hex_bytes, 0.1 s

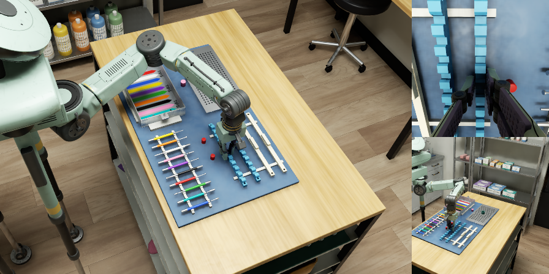R 148 1247 905, 0 100 1, -91 1 -41, 16. Base. Camera 1289, 5 79 61, 100 -6 0

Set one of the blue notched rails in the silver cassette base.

800800800800800800FEF800800800
